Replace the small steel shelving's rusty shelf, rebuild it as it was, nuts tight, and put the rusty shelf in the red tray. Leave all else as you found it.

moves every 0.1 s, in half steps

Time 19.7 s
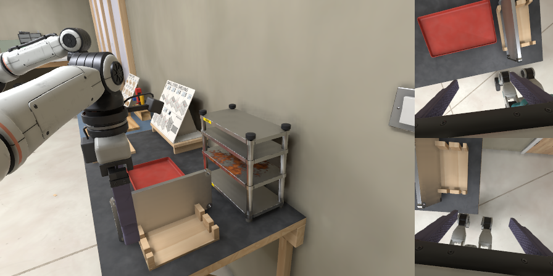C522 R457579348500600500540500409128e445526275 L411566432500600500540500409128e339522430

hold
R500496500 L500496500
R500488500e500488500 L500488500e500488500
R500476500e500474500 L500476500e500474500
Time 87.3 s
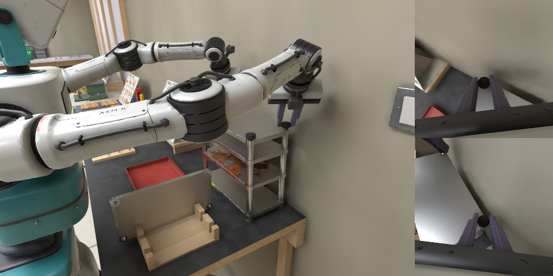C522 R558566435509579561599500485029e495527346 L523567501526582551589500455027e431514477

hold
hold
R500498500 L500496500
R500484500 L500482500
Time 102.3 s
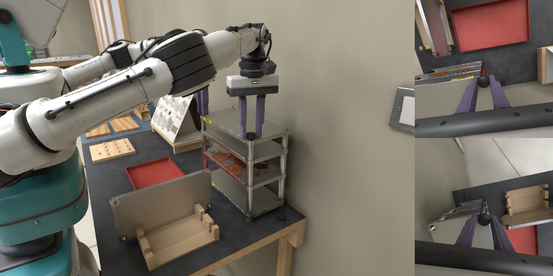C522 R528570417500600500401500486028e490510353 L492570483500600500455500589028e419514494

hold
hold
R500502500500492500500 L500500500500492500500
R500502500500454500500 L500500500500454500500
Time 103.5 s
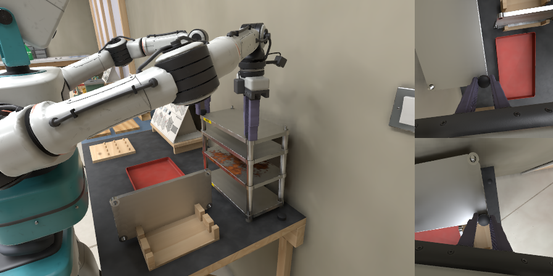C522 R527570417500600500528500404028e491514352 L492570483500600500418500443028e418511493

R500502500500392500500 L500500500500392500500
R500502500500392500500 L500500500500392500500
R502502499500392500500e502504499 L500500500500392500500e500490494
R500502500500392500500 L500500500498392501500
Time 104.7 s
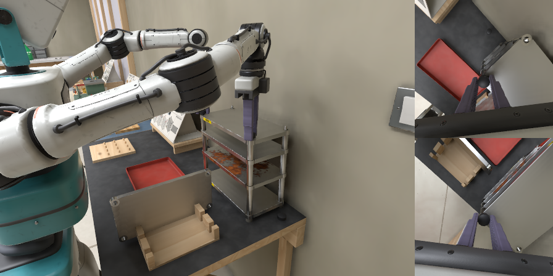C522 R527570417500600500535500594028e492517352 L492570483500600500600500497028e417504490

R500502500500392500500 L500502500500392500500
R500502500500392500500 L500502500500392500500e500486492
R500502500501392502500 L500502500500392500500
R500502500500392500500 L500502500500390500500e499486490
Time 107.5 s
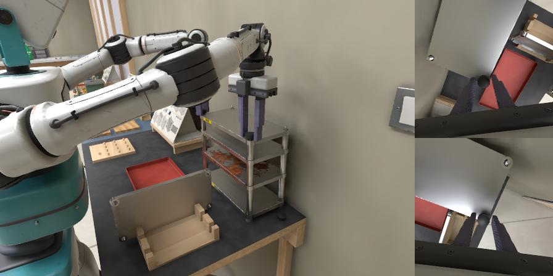C522 R528570417500600501559500419039e491514352 L492570483500600500442500419039e417509493

R500500500500608500500e497492503 L500500500500608500500e503508503
R500500500498608501500 L500502500502608499500
R500500500500608500500 L500500500502610499500
R500502500500608500500e497492499 L500500500500610500500e503506501
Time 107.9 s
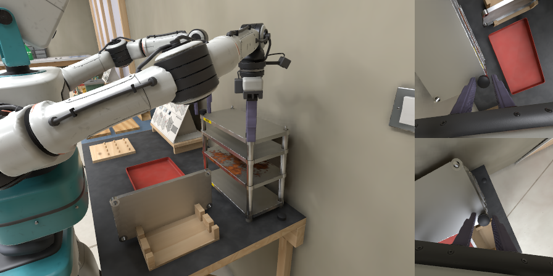C522 R527570417500600500480500402039e491513352 L492570483500600500401500489039e418512494

R500500500500608500500 L500500500500608500500
R500498500500610500500 L500500500500608500500
R500500500500610500500e497492499 L500500500500608500500e502506499
R500500500500608500500 L502500499500608500500
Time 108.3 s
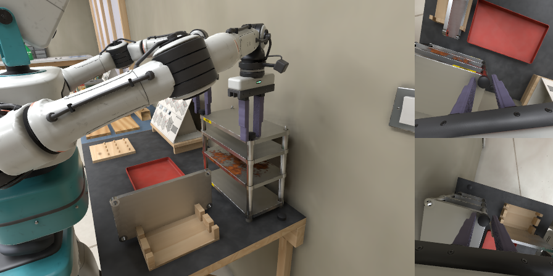C522 R528570417500600500413500450039e490511353 L492570483500600500425500566039e418513494

R501500502502600499500 L500500500500602500500
R501500502502562499500 L500502500500562500500
R500500500500522500500 L501500502500520500500
hold
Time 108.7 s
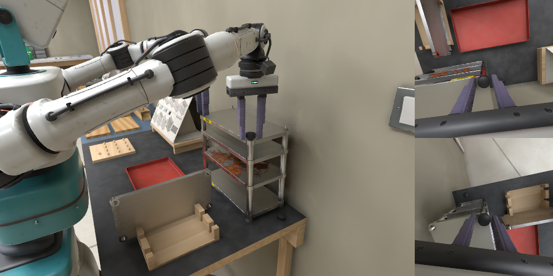C522 R528570417500600500401500486039e490511352 L492570483500600500455500589039e419515494

L500500500
R500500500500498500461 L500500500500500500461
hold
hold
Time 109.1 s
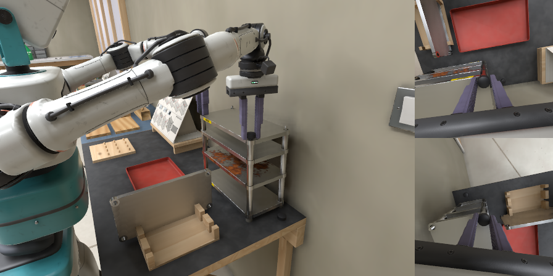C522 R528570417500600500401500485028e490511352 L492570483500600500455500589029e419515494

hold
R500500500500492500500 L500500500500492500500e496492499
R500500500500454500500e498498501 L500500500500454500500e496490499
R500500500500412500500 L500500500500412500500
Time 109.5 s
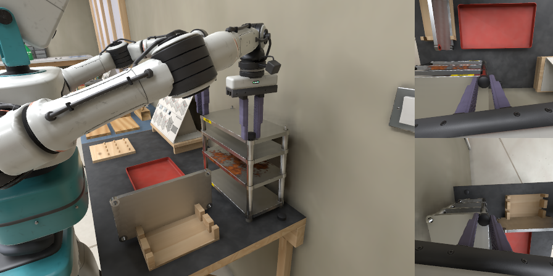C522 R527570417500600500408500462027e490511352 L492570483500600500435500576029e418513494

R500502500500394500500 L500500500500394500500
R500502500500392500500e502506499 L500500500500392500500e497490499
R500502500500392500500 L500500500500392500500
R500502500500392500500 L500500500500390500500
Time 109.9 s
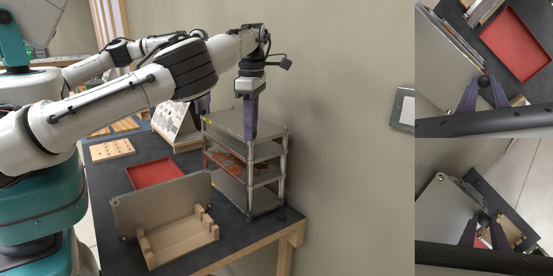C522 R527570417500600500466500406027e491512352 L492570483500600500400500503029e418512494

R502502499500392500500e503504501 L500500500500390500500e499490496
R502502499500392500500 L500500500500392500500
R500502500500390500500 L500500500500392500500
R500502500500390500500 L500500500501392502500e500488494
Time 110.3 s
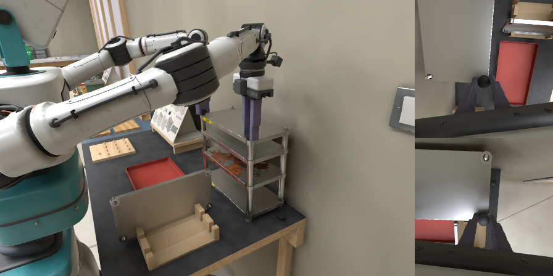C522 R527570417500600500547500412027e491514352 L492570483500600500431500428029e418511493

R500502500500392500500 L500500500501392502500
R500502500500392500500e500502500 L500500500500390500500
R500502500500392500500 L500500500500390500500
R500502500500390500500 L500502500500392500500e500486494
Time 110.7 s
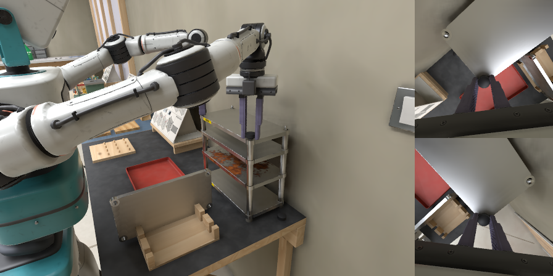C522 R527570417500600500597500475027e492515353 L492570483500600500508500400029e417508492

R500502500502390499500 L500502500500392500500
R500502500502392499500 L500502500500392500500
R501502502500392500500e500502500 L500502500498392501500e501488491
R501502502500390500500 L500502500498390501500
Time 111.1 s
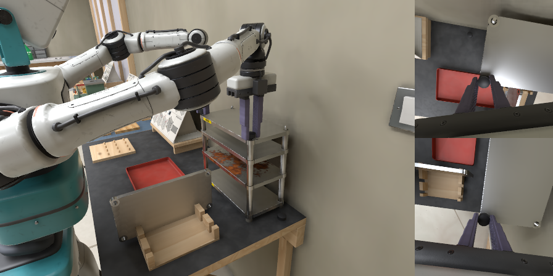C522 R528570417500600500583500555027e492516353 L492570483500600500579500438029e417505491

R500502500500390500500 L500502500500390500500
R500502500500392500500e501502497 L500502500500392500500e500488494
R501502502500392500500 L500502500498392501500
R500502500500392500500 L500502500498392501500
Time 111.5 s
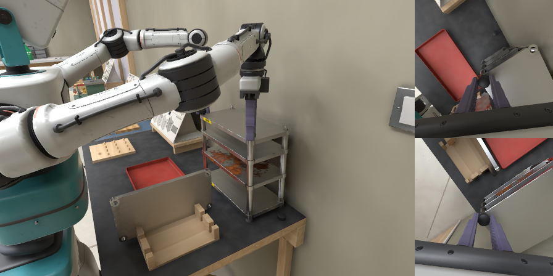C522 R528570417500600500515500599027e492517353 L492570483500600500599500517029e417503490

R500502500500390500500 L500502500500392500500e501486489
R500502500500390500500e501502497 L500502500500390500500
R500502500501392502500 L500502500500390500500
R500502500501400502512 L500502500500400500511
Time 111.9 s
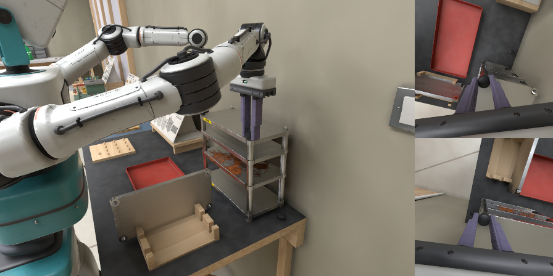C522 R528569417500600500437500578027e492518353 L492569483500600500554500584029e417500488

R500502500500438500500 L500502500500438500500
R500504500500478500500
hold
L500502500500500500500
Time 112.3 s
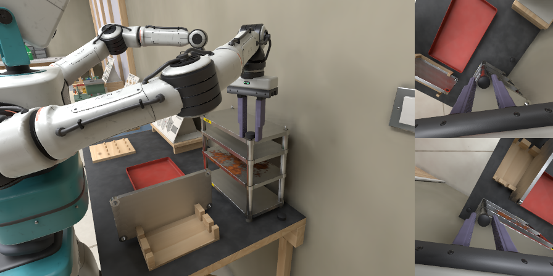C522 R528570417500600500424500565039e493519353 L492570483500600500538500593040e417499487

R500498500
L500498500
R500496500 L502496499
R500496500500508500500 L502496499500508500500
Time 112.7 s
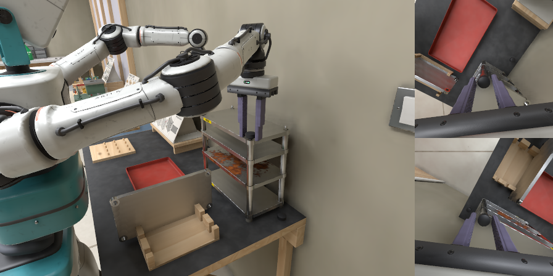C522 R528570417500600500425500566039e492519353 L492569483500600500538500592040e417499487

R500498500500544500500e498490501 L500498500500546500500e500502500
R500498500500584500500 L500500500500586500500
R500498500500602500500 L500500500500604500500
R500500500500606500500 L501500502500606500500e500510508
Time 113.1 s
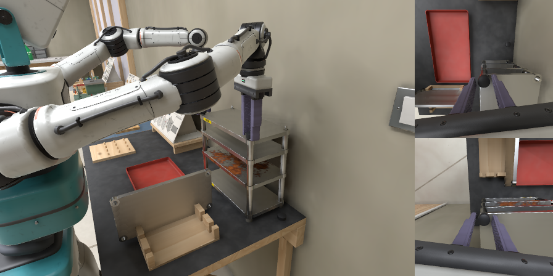C522 R528569417500600500478500598039e492517353 L492569483500600500586500551040e417501489

R500502500500606500500 L498500501500606500500
R500500500500606500500e497492499 L500500500500606500500
R500500500500606500500 L500500500500606500500
R500500500500606500500 L500500500500606500500e503508503
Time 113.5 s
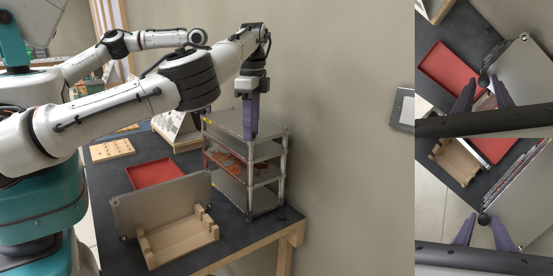C522 R528569417500600500556500583039e492516352 L492569483500600500596499472040e417504490

R500500500500606500500 L500500500501606502500
R500500500500606500500e498494501 L500500500500606500500
R500500500501606502500 L500500500500606500500
R500500500501606502500 L500500500500606500500e501508504
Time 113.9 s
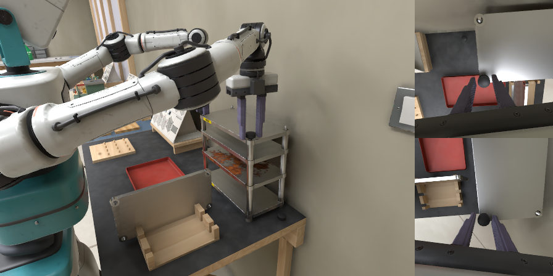C522 R527569417500600501599500516039e492516352 L492569483500600500545500411040e417507491

R500500500500606500500 L500500500500606500500
R500500500500604500500e498492501 L500500500500606500500
R500500500500604500500 L500502500500608500500
R500500500500598500500 L500500500502600499500e501506502
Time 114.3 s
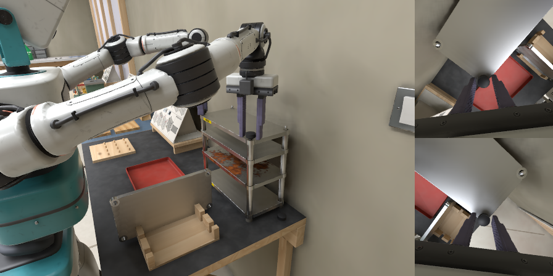C522 R528569417500600500580500440039e491515352 L492569483500600500466500406040e418509492

R500500500500562500500 L500500500502560499500
L500500500500520500500
hold
R500500500501500502461 L500500500500500500460
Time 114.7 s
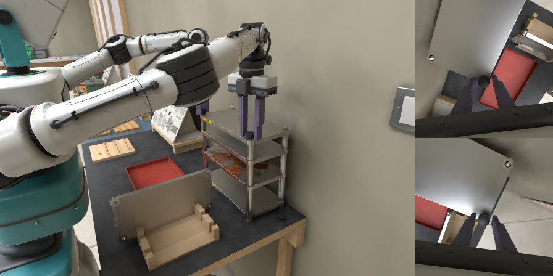C522 R528569417500600500568500427039e491514352 L492569483500600500450500413040e418509493

hold
hold
hold
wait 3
R500500500 L500498500
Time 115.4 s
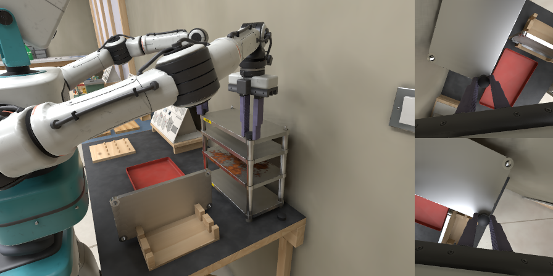C522 R528569417500600501568501427028e491514352 L492569483500600500450500413028e418509493

R500498500500492500500 L500498500500492500500
R500498500500454500500 L500496500500454500500
R500498500500414500500e501498502 L500496500500414500500e499488496
R500498500499398498500 L500496500500398500500
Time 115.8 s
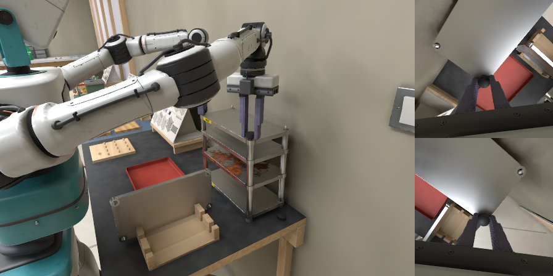C522 R528569417499600500589501454028e491515353 L492569483500600500482500402028e418508492

R500498500499396498500 L500496500500394500500
R500498500500394500500 L500496500500392500500e498486492
R500498500500394500500 L500496500500394500500
R499498498501394497500e501496497 L500498500500394500500
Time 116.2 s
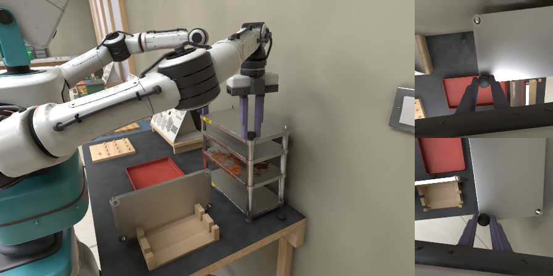C522 R528569417499600500595501532028e492516353 L492569483500600500559500420028e417506491

R500498500501394497500 L500498500500392500500
R500498500500394500500 L500498500500392500500e498484492
R500498500500394500500 L500498500500394500500
R500498500502394499500 L500498500500394500500
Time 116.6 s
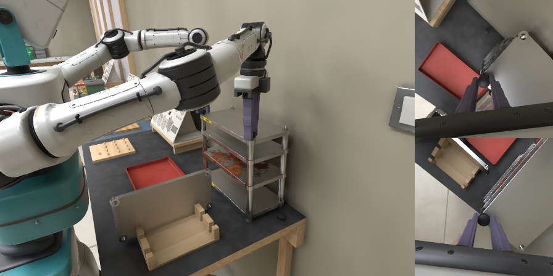C522 R527569417499600500541500591028e492516353 L492569483500600500599500489028e417503490

R500498500502394499500 L500498500500394500500e498486492
R500498500502394499500 L500498500500394500500
R500498500502394499500e501500497 L499498498500394500500
R500502500500394500500 L498500501500394500500
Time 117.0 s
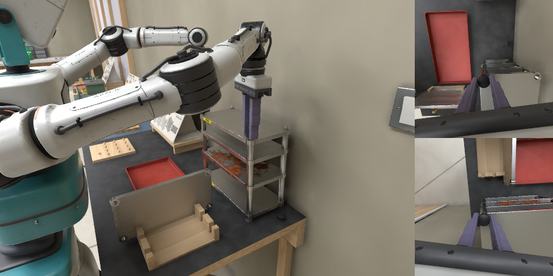C522 R527569417500600501462499593028e492517353 L492569483500600500576500565028e417501488

R500500500500402500500 L498500501500400500500e499486490
R500498500500440500500 L500500500500438500500
L500498500
L500498500
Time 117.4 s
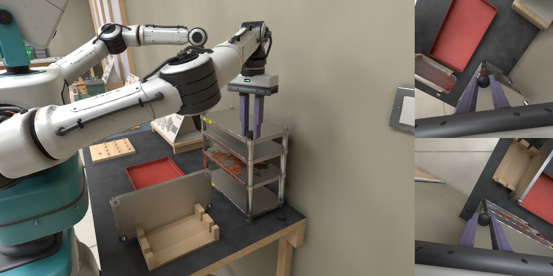C522 R528569417500600500424500565028e492518353 L492569483500600500538500593028e417499487

R500498500500500500500 L500498500
hold
R500500500
R500498500 L500498500
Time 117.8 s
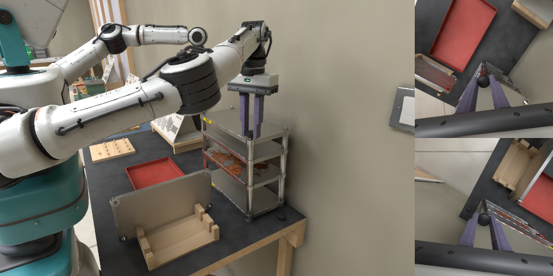C522 R528568417500600500424500565028e492518353 L492568483500600500538500592028e417499487

R500484500 L500484500
R495470504500506500500 L500470500500506500500
R469468514500536500500e493476504 L498470507500540500500
R441478525500566500500e496480499 L496480514500578500500
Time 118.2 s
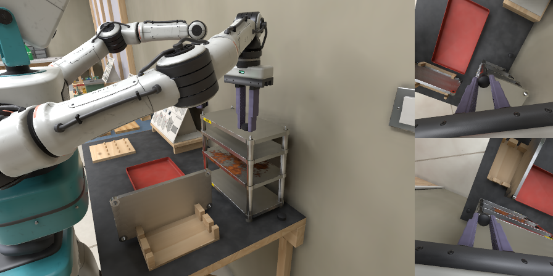C522 R523563419500600500438500579028e491515354 L492563484500600500557500582028e417498486

R422504533500570500500e499492496 L493492523500594500500
R412530534498564501500 L492500530500596500500
R410544532499560503500 L491506532500598500500e493514519
R411550530501556502500 L490512535500598500500e491512519
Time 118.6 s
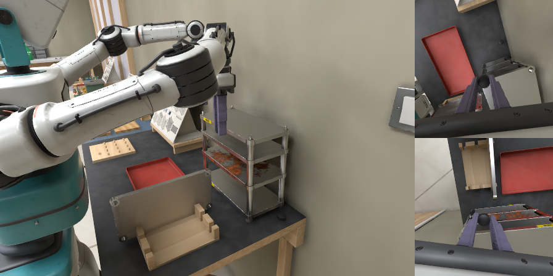C522 R504569427500600500482500598028e491515354 L490563491500600499598500521028e415501490

R411554524501552502500 L488518535502596499500e490516522
R412558521501552502500 L490524535502596499500e490520522
R414560519501550502500 L489528533500598500500e491524524
R415560516501550502500 L489534531501598502500e490524522
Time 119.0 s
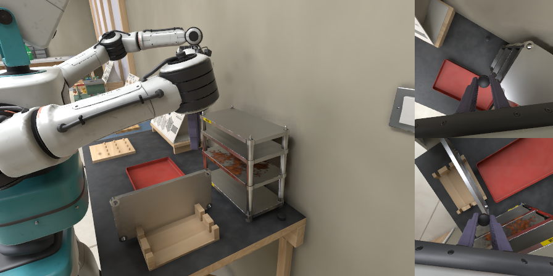C522 R484582431500600500520500598028e491518356 L487569498500600500586500449028e413505495

R416562512501550502500 L489540531501598502500e489526520
R416564507500548500500 L490544528500598500500e490528522
R418564505500548500500 L491548526500598500500e489528520
R418568500501548502500 L490554522502596499500e489530520
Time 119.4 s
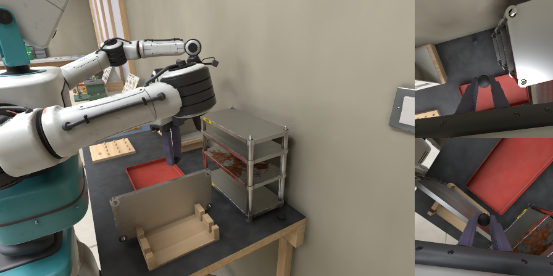C522 R466597433501600500555500584028e490522361 L485579504500600500528500404028e411511500

R420570493501548502500 L491560518500596500500e489530518
R421568489501548502500 L491566518500598500500
R424570484500548500500 L492572513500598500500
R426572477498546501500 L494580506499598498500
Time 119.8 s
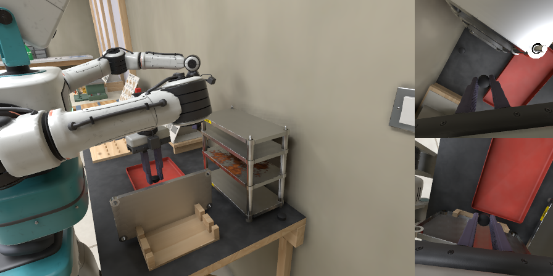C522 R448613430501600500581499559028e489528368 L483594507500600500456500410028e409519504

R430572470501534502500 L494588502500598500500e493540511
R436574463501520502500 L495594497500590500500e500542506
R443576457 L496600489502564499500e501544504
R452574452 L495604485501534497500e507546502
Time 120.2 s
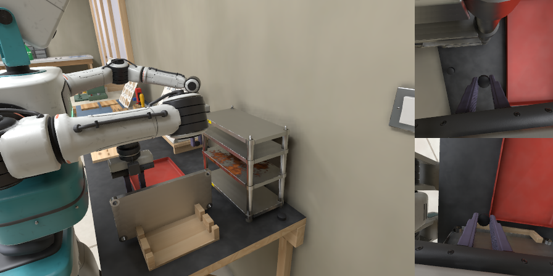C522 R435630422500600500588500548028e487537372 L482616506500600501414500449028e409529505

R467568460 L498604480499514498500e510548497
R480558471 L499600475e516550491
R493546483 L502586479e517544488
R499536496 L501566483e513534490
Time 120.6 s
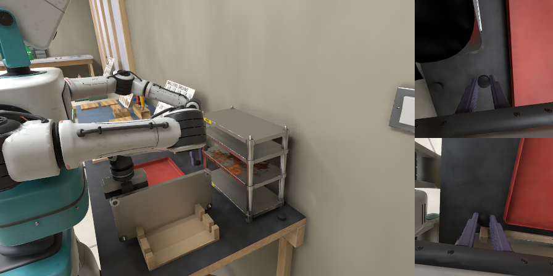C522 R431642416500600500588500548028e486545373 L482637501500600500412500452028e412540504

R501524502 L499550490e508522491
R500512500500500500511 L501536496e508522493
R502506499 L502524499e505516494
L500512500500502500511
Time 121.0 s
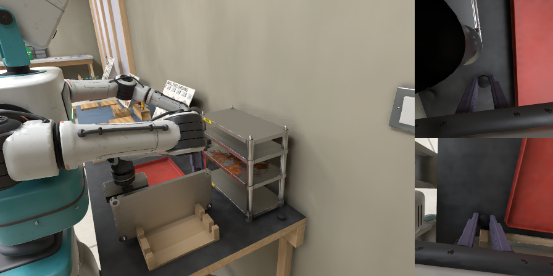C522 R431644417500600500588500548028e485547373 L482644500500600500412500452028e414545502

L500504500
hold
hold
hold
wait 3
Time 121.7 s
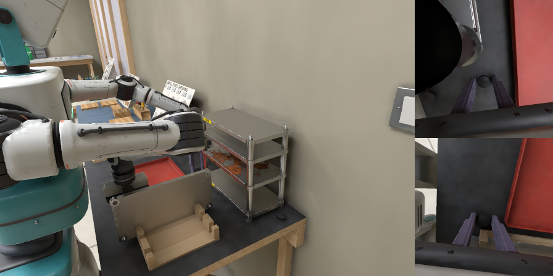C522 R431644417500600500588500548039e485547373 L482644500500600500412500453039e414545502

R500490500 L500490500
R500478500 L498478501
R500474500 L501474502
R503474501501500497500 L500470500499500498522
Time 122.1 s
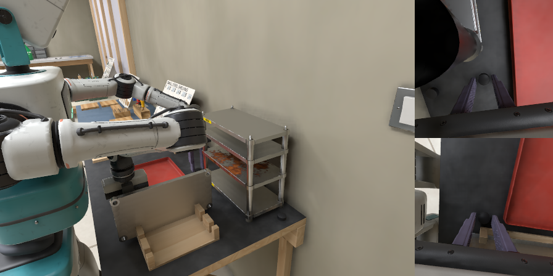C522 R431641417500600500588500548039e486545373 L482641501500600500412500453039e413543503

R508466506512494490500 L503444497496502493500
R514456512522490485500e504456499 L506414498491502486540e458454532
R521452521526488482500e506452498 L506396498488502481540e448452535
R529452527525486480500e504460492 L508392498488504481540e442454530
